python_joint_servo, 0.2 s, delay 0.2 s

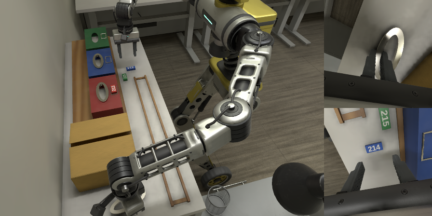R joints 99 50 -105 115 91 -80 -26, 404 -195 82, 3 -1 -100, 100 -1 3, 58. L joints 84 53 -100 51 96 -77 13, 525 476 13, 0 0 -100, 25 -97 0, 11. Torso joints 375. Base. Camera 505 737 711, -19 -65 -74, -96 28 0
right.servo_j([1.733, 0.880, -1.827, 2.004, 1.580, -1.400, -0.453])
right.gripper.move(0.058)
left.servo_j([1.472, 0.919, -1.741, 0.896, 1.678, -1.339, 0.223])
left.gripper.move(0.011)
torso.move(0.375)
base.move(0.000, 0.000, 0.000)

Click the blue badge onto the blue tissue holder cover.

right.servo_j([1.676, 0.841, -1.843, 1.988, 1.556, -1.365, -0.425])
right.gripper.move(0.057)
left.gripper.move(0.000)
